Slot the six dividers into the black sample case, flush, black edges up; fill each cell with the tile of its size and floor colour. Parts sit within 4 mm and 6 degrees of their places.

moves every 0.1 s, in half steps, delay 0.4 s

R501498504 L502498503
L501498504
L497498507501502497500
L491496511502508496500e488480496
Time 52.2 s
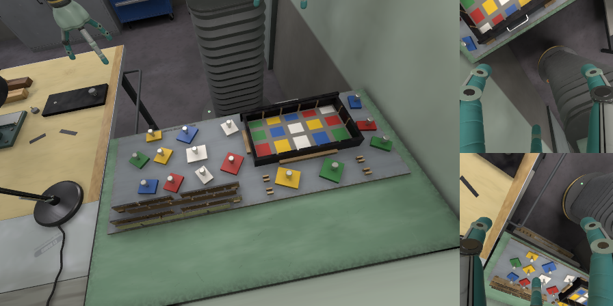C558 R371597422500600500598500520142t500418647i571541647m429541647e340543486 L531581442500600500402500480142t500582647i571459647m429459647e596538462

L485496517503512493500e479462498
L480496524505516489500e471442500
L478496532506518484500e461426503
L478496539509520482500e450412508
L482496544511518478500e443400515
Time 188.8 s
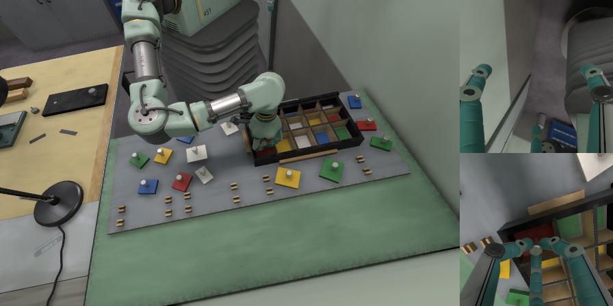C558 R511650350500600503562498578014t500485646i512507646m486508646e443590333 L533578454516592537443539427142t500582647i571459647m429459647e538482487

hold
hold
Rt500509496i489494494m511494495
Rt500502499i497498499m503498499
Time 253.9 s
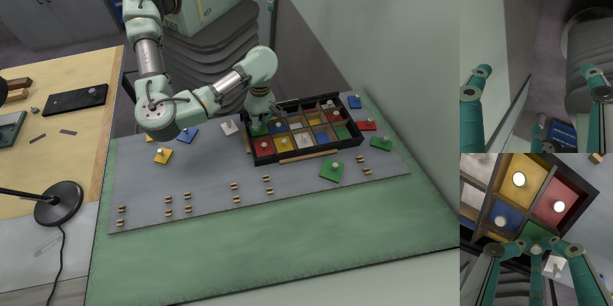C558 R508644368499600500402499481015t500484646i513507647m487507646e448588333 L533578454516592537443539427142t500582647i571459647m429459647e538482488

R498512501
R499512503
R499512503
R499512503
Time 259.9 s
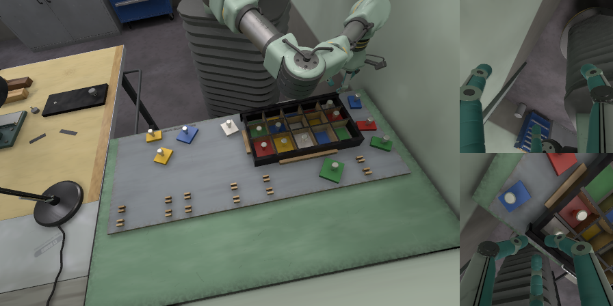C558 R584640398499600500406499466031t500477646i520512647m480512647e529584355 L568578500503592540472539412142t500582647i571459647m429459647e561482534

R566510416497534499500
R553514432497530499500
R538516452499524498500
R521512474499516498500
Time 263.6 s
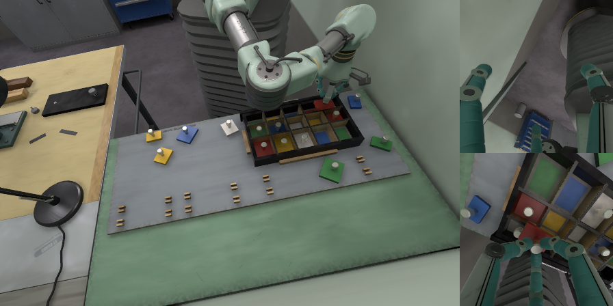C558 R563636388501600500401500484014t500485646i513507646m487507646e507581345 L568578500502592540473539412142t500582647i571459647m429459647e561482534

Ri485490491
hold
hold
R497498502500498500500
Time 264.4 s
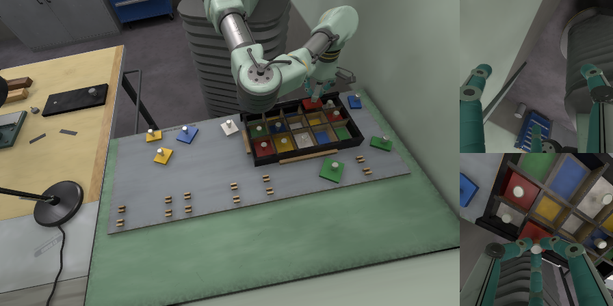C558 R558638390500600500402500481014t500485646i513507647m487507646e504581344 L568578500502592540472539412142t500582647i571459647m429459647e561482534

R497512502
R498512501
R499512503
R499512503
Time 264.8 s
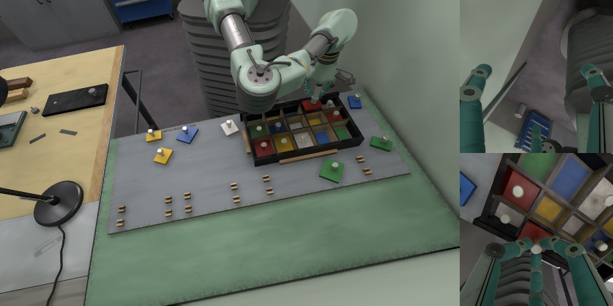C558 R557639390500600500402500479014t500485646i513507647m487507646e504582345 L568578500503592540472539412142t500582647i571459647m429459647e561482534

R499512503
R498512501
R498512501
R499512503
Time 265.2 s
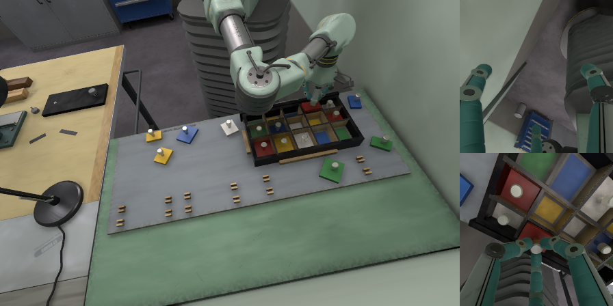C558 R557642390500600500402500479014t500485646i513507647m487507646e504584345 L568578500503592540472539412142t500582647i571459647m429459647e561482534

R499512503
R498510504
R497510502
R498512501
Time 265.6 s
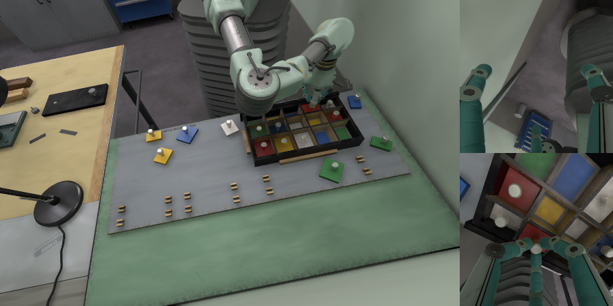C558 R557645389500600500402500479014t500485646i513507647m487507646e503585345 L568578500502592540472539412142t500582647i571459647m429459647e561482534

R499512503
R499510503
R499508503
Ri485489490m515492491
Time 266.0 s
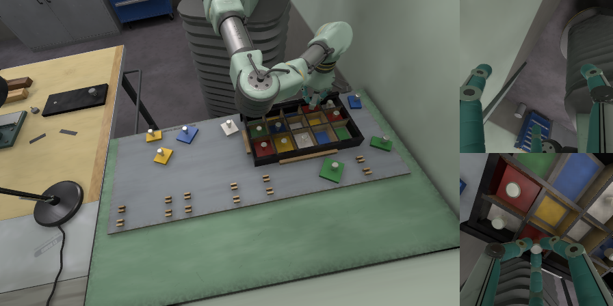C558 R557647390500600500402500479014t500485646i513507647m487507646e503586345 L568578500502592540472539412142t500582647i571459647m429459647e561482534

hold
hold
hold
R498498504t500508496i491493495m509495495
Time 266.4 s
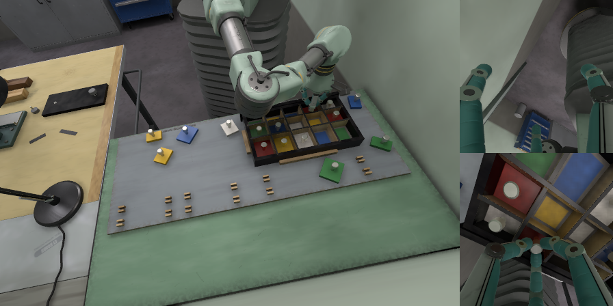C558 R557649390500600500402500479014t500485646i513507646m487507646e503587345 L568578500502592540472539412142t500582647i571459647m429459647e561482534

Rt500501499i498499499m502499499
Rt500499500i501501500m499501500
Rt500498500i502501500m498501500
Rt500497500i503502500m497502500
Rt500497500
Ri503502500m497501500
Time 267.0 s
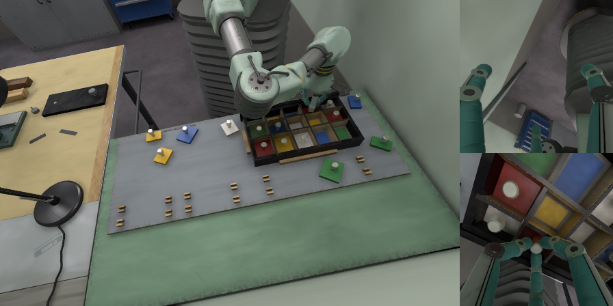C558 R557649390500600500402500479017t500483646i515508647m486508646e503587345 L568578500502592540472539412142t500582647i571459647m429459647e561482534

Rm498501500
R501490497t500499500
R501470487m499501500
R503456466t500497500i502502500m498502500
R507456432
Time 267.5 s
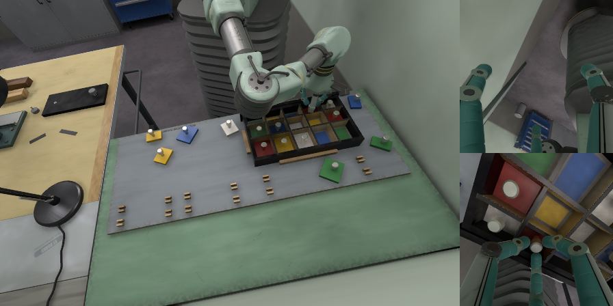C558 R557649390500600500402500479024t500480646i518510647m483509646e503587345 L568578500503592540472539412142t500582647i571459647m429459647e561482534

R511468403m498501500
R515482381
R514492372
R514496369
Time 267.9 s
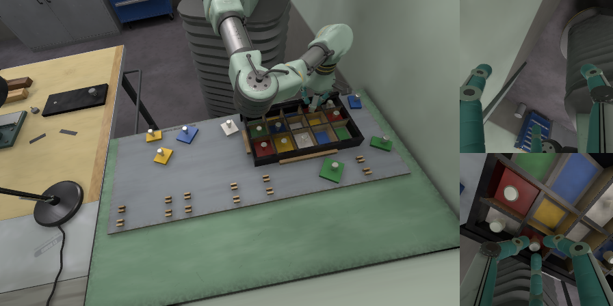C558 R558645386500600500402500479028t500478646i519511647m481511646e501583344 L568578500502592540472539412142t500582647i571459647m429459647e561482534

R514496369
R517496369497502499500
R515496371
R513500374
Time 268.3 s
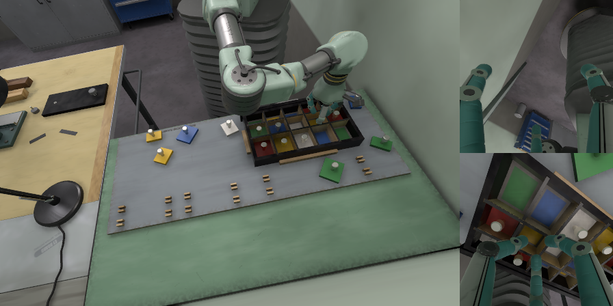C558 R560642366499600501402500479031t500476647i520512647m480511646e494579342 L568578500503592540472539412142t500582647i571459647m429459647e561482534

R512504387
R509512414
R506514442
R502510472
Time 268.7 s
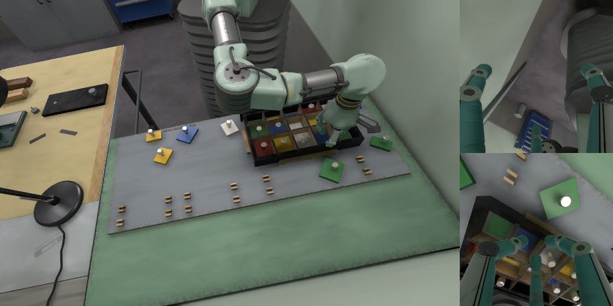C558 R563642344499600500402499480031t500476647i520512647m480511646e493577342 L568578500503592540472539412142t500582647i571459647m429459647e561482534

hold
hold
hold
hold
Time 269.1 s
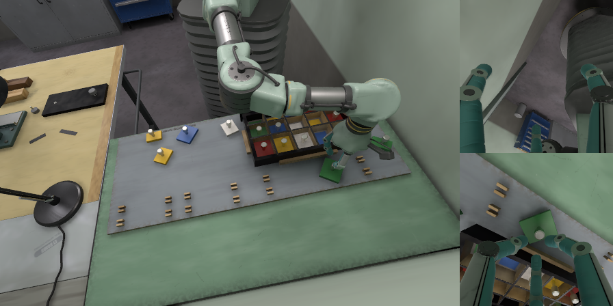C558 R564645330499600500402499480031t500476647i520512647m480511646e496578342 L568578500503592540472539412142t500582647i571459647m429459647e561482534

R499512503
R501524504
R499534506
R499530506t500504500i496497500m503498500
R498522504499500498500t500505500i495497500m504498500
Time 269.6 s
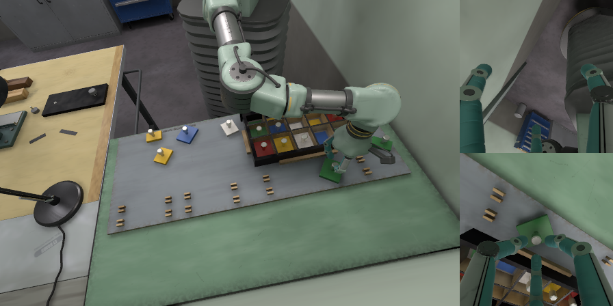C558 R564645329500600500402500480031t500476647i520512647m480511646e496578342 L568578500503592540473539412142t500582647i571459647m429459647e561482534

R499514503t500505500
Rt500505500i495497500m504498500
Rt500505500i495497500m504498500
Rt500505500i495497500m504498500
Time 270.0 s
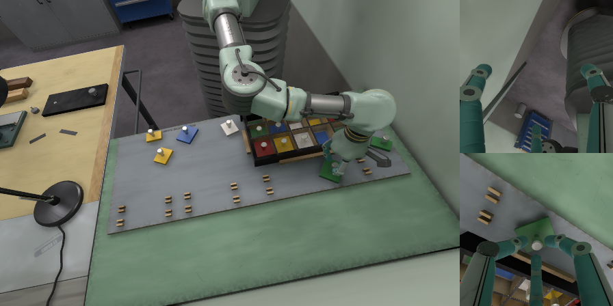C558 R564651329499600500402499480028t500478647i519511647m481511646e496580343 L568578500502592540472539412142t500582647i571459647m429459647e561482534

Rt500501500i498499499m501500500
Rt500504497i492495495m507496496
R498494504t500509495i486492492m513493493
R497476502t500513493i482490489m517490490
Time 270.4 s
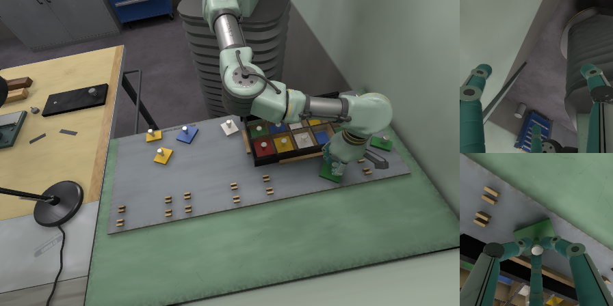C558 R565652329500600499402500480017t500484647i514508648m485509647e496581343 L568578500503592540472539412142t500582647i571459647m429459647e561482534

R498454504i483491490m516491491
R501426504500494500500t500510495i486493492m513493493
R504412512500488500500t500508497i488494494m511494495
R514422534500476500500
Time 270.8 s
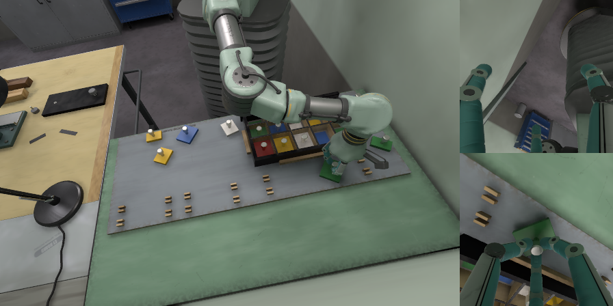C558 R564652329500600500402500480015t500485646i513507647m486508646e496581343 L568578500502592540472539412142t500582647i571459647m429459647e561482534

R524444559500468500500t500509496i487493493m512494494
R534468578500460500500t500510495i486492492m514493492
R537482586500458500500t500511494i484491491m515492491
R540490589500456500500t500512494i483491490m516491491
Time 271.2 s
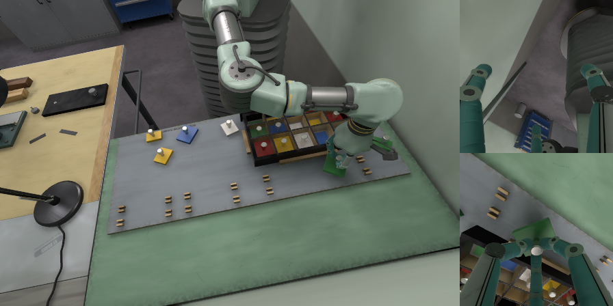C558 R565640331500600499403500474015t500485646i513507647m486508646e495575342 L568578500503592540473539412142t500582647i571459647m429459647e561482534

R540494589501456502500
R540498589501458502500
R537502586500458500500
R532506575500460500500
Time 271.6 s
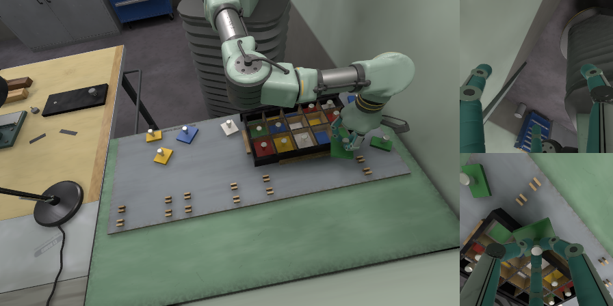C558 R572636344500600499412500452014t500486646i513507647m486508646e501574343 L568578500502592540472539412142t500582647i571459647m429459647e561482534

R524510559502464499500
R512508535502474499500
hold
R500498507
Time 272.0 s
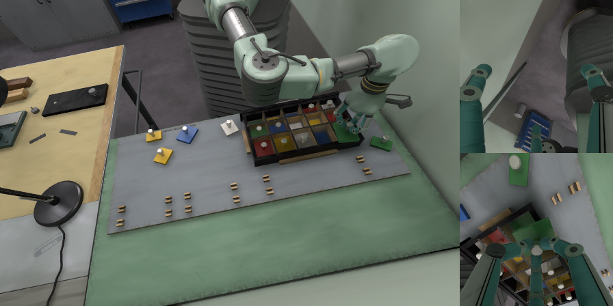C558 R578637358500600500426500432014t500486646i513507647m486508646e509575345 L568578500502592540472539412142t500582647i571459647m429459647e561482534

hold
hold
hold
R499498503498502501500
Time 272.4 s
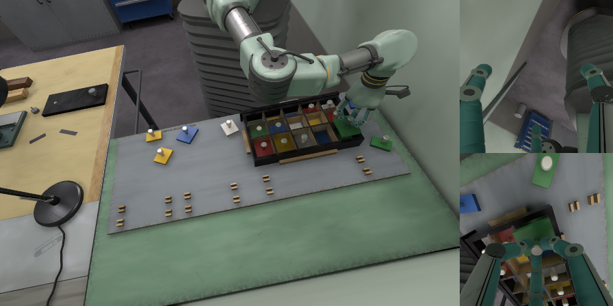C558 R580638362500600500434500424014t500486646i513507647m486508646e511576345 L568578500503592540472539412142t500582647i571459647m429459647e561482534

R499504503497504502500
R501508504494506502500
R501510504
R499510503
R498512501
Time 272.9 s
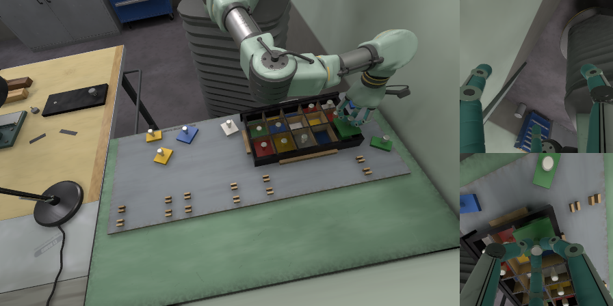C558 R580638362500600500434500425014t500486646i513507647m486508646e512576346 L568578500503592540472539412142t500582647i571459647m429459647e561482534

R498512501
R499512503
R499510503
R498510504
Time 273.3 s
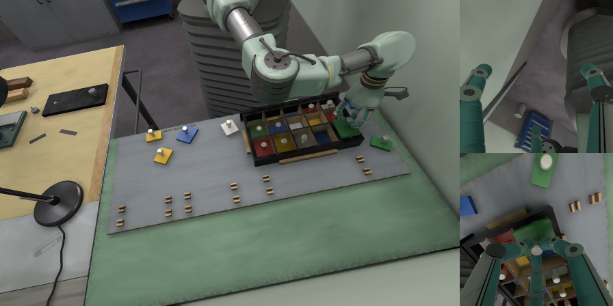C558 R580641362499600498432498426014t500486646i513507647m486508646e513577346 L568578500502592540472539412142t500582647i571459647m429459647e561482534

R498510504
R498512504
R499512503
R498512501
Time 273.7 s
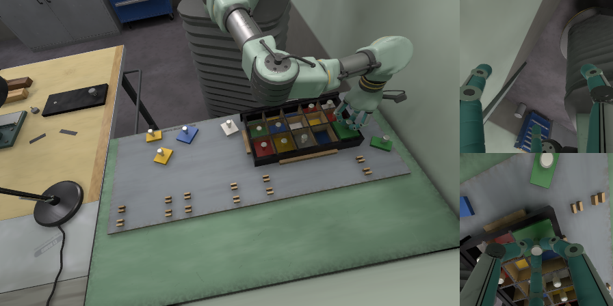C558 R581643362499600498432498426014t500486646i513507647m486508646e513578346 L568578500502592540472539412142t500582647i571459647m429459647e561482534

R498510501
R498510501
R499510503
R499512503
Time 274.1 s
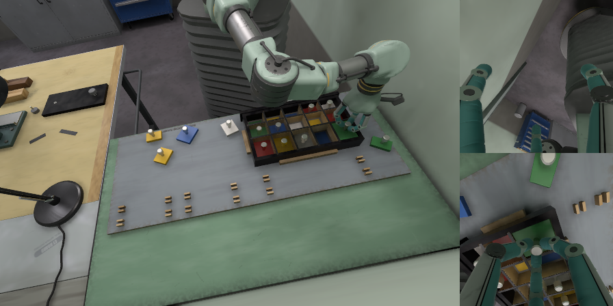C558 R581646362499600498432498426014t500486646i513507647m486508646e513579347 L568578500503592540472539412142t500582647i571459647m429459647e561482534

R499512503
R499512503
R499510503
hold
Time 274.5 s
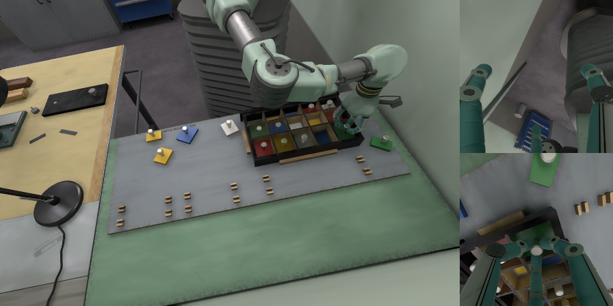C558 R581648362499600498432498426014t500486646i513507647m486508646e513581347 L568578500503592540472539412142t500582647i571459647m429459647e561482534

hold
hold
R497498502t500508496i487494493m512493493
Rt500503499i495498498m504497498
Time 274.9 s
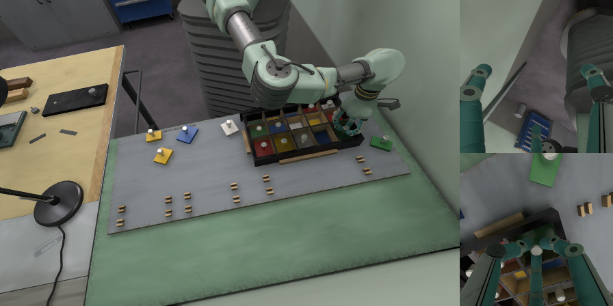C558 R581651362499600498432498426014t500486646i513507647m486508646e513582347 L568578500502592540472539412142t500582647i571459647m429459647e561482534

Rt500499500i501500500m499500500
Rt500498500i502501500m498501500
Rt500497500i503502500m497502500
Rt500496500i503502500m497502500
hold
R499496503i503502500m499501500
R499492503500502500500t500499500i502501500
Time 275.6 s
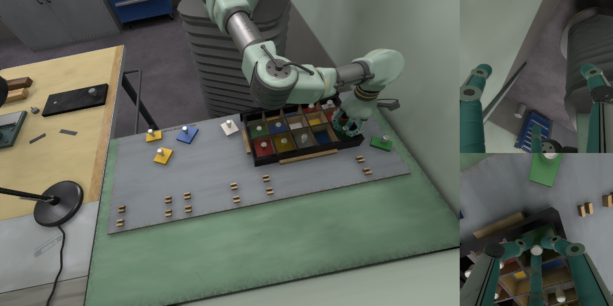C558 R580651362499600498432498426019t500483646i515508647m484509646e513582347 L568578500502592540472539412142t500582647i571459647m429459647e561482534

R502472506500508500500t500499500
R506454513500518500500t500497500i502501499m498501500e511490502
R517448535500540500500e526496509
R530456557499560498500i501501500
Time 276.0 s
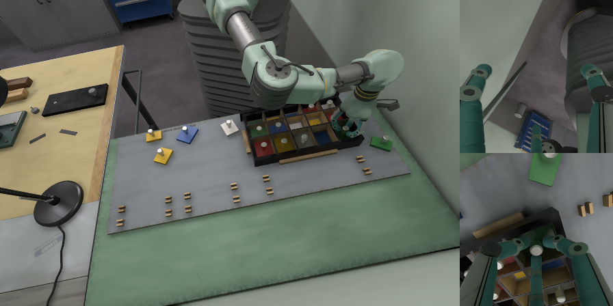C558 R580651362499600498432498426026t500480646i518510647m482511646e513582347 L568578500503592540472539412142t500582647i571459647m429459647e561482534

R539472575499574498500
R544484581499578498500
R546492585502580499500
R546496585502580499500
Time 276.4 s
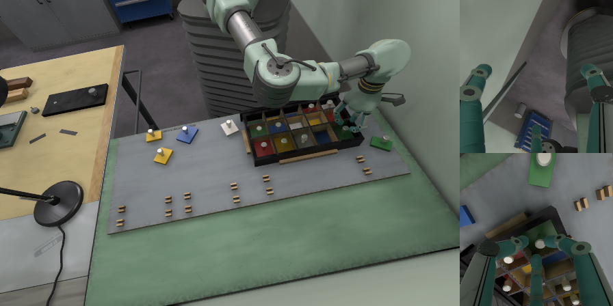C558 R583644366499600498420498441030t500477646i520511646m480511646e516581348 L568578500503592540473539412142t500582647i571459647m429459647e561482534

R546496585502582499500
R545498586501582497500
R545500586501582497500e568520553
R543504584501580497500e564510551
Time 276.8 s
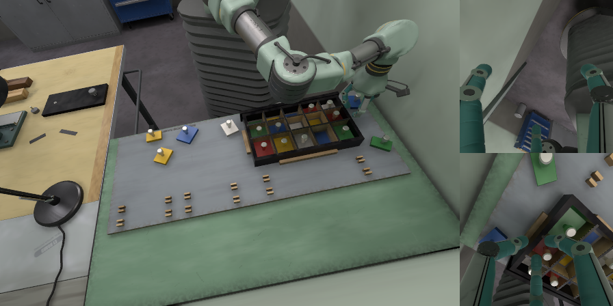C558 R591642380499600499402499483030t500477646i520512647m480512646e526584354 L568578501502592540472539412142t500582647i571459647m429459647e561482534

R537508572500570500500e552506544
R529512556500558500500
R515510533500538500500
R507506517
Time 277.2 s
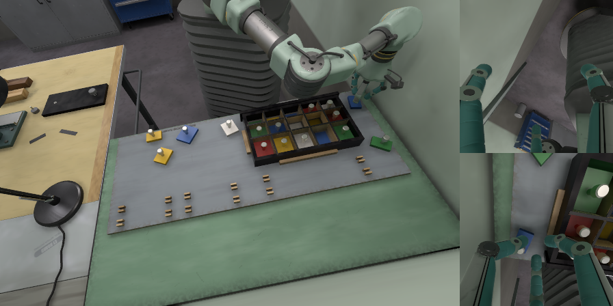C558 R599643394500600499404500529030t500477646i520512647m480512646e537588361 L568578500503592540472539412142t500582647i571459647m429459647e561482534

hold
hold
hold
hold
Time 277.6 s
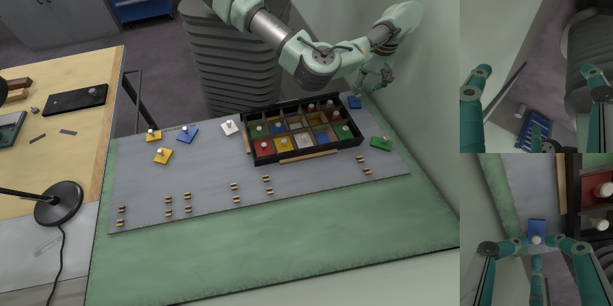C558 R603645401499600499415500553030t500477646i520512647m480512646e542589366 L568578501502592540472539412142t500582647i571459647m429459647e561482534

R497510499
R494524499501500497500
R494532499
R496532501t500504500i496498500m503498500e497514502
R498522501i495497500m504498500
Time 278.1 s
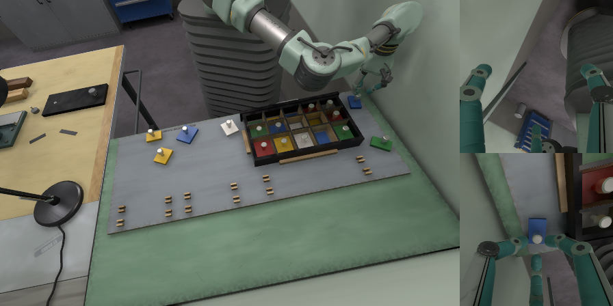C558 R603645401499600500416500554030t500477646i520512647m480512646e542590366 L568578501503592540472539412142t500582647i571459647m429459647e561482534

R498516501t500504500m504498500
Rt500504500i495497500m504498500
Rt500504500i495497500m504498500
Rt500504500i495497500m504498500
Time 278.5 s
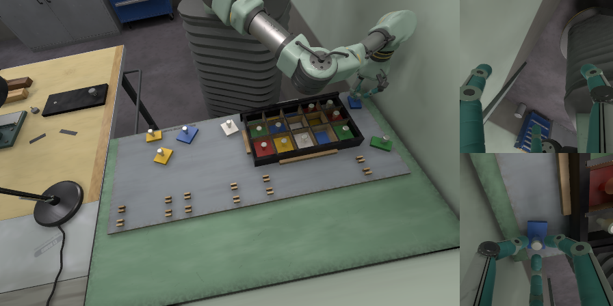C558 R603651400500600500416500554025t500480646i518510647m482510646e541592366 L568578501502592540472539412142t500582647i571459647m429459647e561482534

Rt500502500i499500499m500499500
Rt500504498i493496496m506496497
R498494501t500509495i487492492m512493493
R498474501t500512493i482490489m517491490
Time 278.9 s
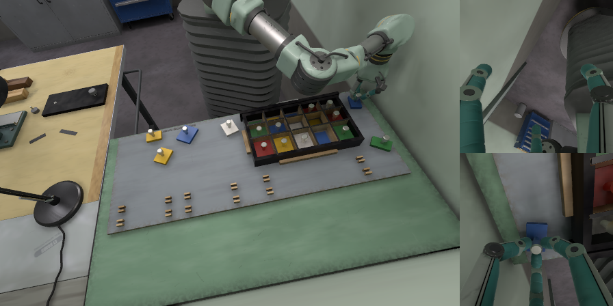C558 R603652400501600500416501554017t500484647i514508648m485509647e541593366 L568578501502592540472539412142t500582647i571459647m429459647e561482534

R497448502t500510495i486492492m514492492
R491424501500510500500t500507497i489494494m511494494
R482416498500520500500
R459430494500532500500
R439452489500540500500
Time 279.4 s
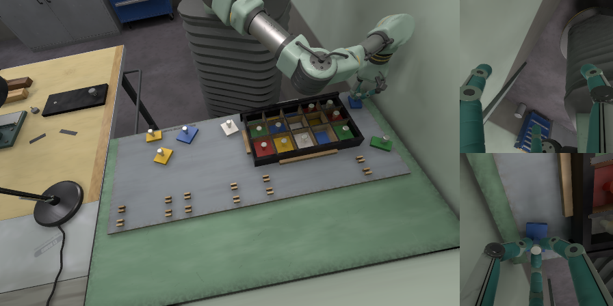C558 R603650400501600500416500554014t500485646i512507646m486508646e541591366 L568578501502592540472539412142t500582647i571459647m429459647e561482534

R424474484500546500500
R417486482501548502500
R417492482501548502500
R415496483501548502500
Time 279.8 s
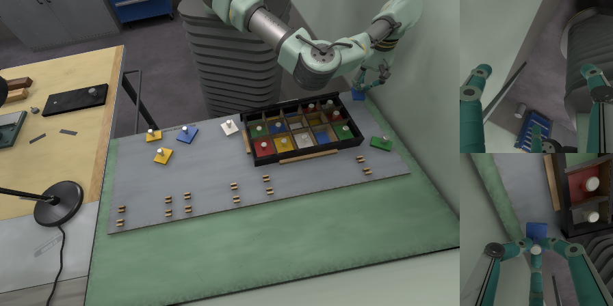C558 R599638400501600500423501564015t500484646i513507646m486508646e538585362 L568578501502592540472539412142t500582647i571459647m429459647e561482534

R415498483500548500500e436508467
R415498483498548501500e433506466
R415498483498548501500e432504469
R415498483501548502500
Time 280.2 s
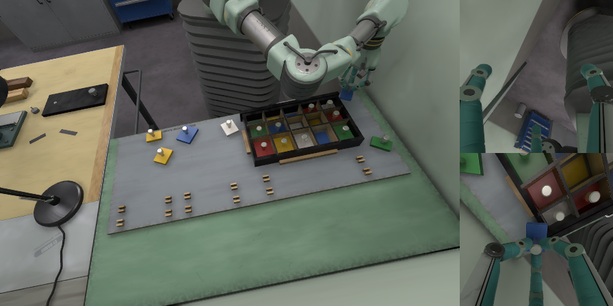C558 R585636397501600500443500582015t500484646i513507646m486508646e527587355 L568578500502592540472539412142t500582647i571459647m429459647e561482534

R415498483501548502500
R415498483501546502500
R415496483500546500500
R418496483500548500500
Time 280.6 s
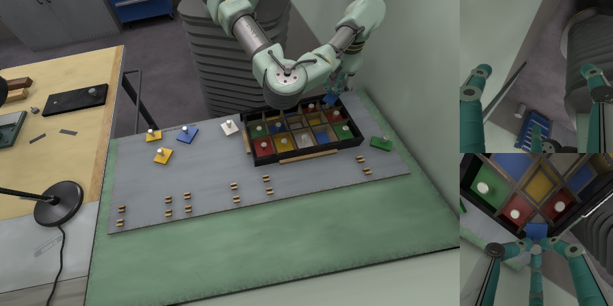C558 R571636393501600499468501595015t500484646i513507646m486508646e516588350 L568578500502592540473539412142t500582647i571459647m429459647e561482534

R417498485500548500500
R418500483500548500500
R425504486500544500500
R436506488498540501500
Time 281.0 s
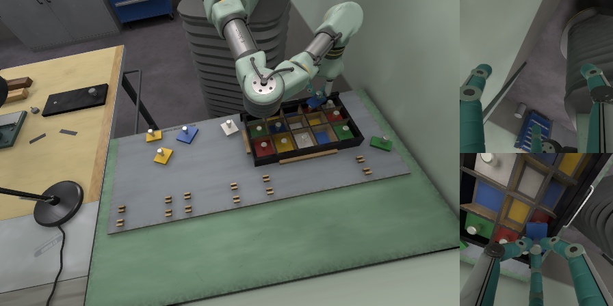C558 R557636390501600500495500600015t500484646i513507646m486508646e502589346 L568578500502592540472539412142t500582647i571459647m429459647e561482534

R458506492499528503500
R479502498
hold
hold
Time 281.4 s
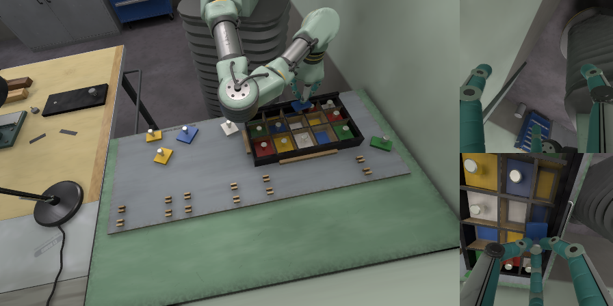C558 R544637387501600500522500597015t500484646i513507646m486508646e489589344 L568578500502592540473539412142t500582647i571459647m429459647e561482534

hold
hold
R497498502
R497504502500498500500
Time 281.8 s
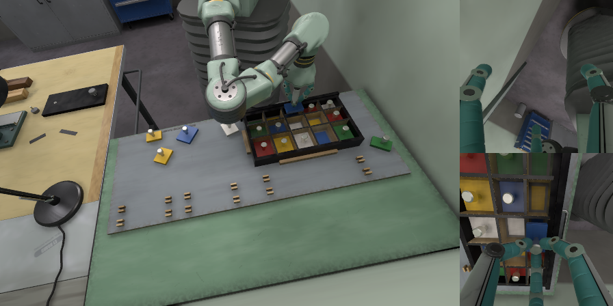C558 R540638387500600500532500595015t500484646i513507646m486508646e486589344 L568578500502592540472539412142t500582647i571459647m429459647e561482534

R497508502500496500500
R498512504
R498512504
R499512503
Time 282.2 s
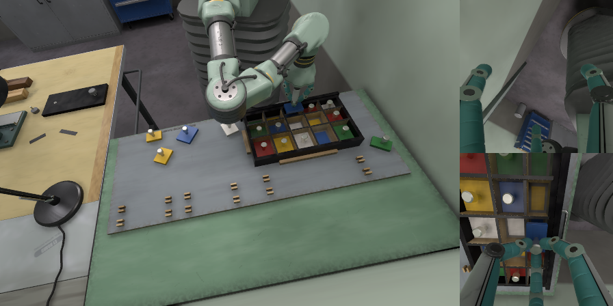C558 R540638387500600500531500595015t500484646i513507646m486508646e486589344 L568578500502592540472539412142t500582647i571459647m429459647e561482534

R498510501
R498510501
R498512501
R499512503
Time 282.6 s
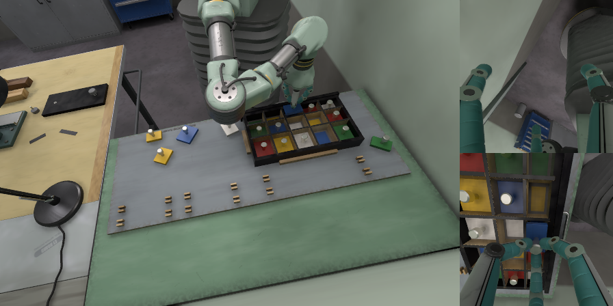C558 R540641387500600500530500595015t500484646i513507646m486508646e486590344 L568578500503592540472539412142t500582647i571459647m429459647e561482534

R499512503
R499512503
R498512504t500508496i490494495
R498512504
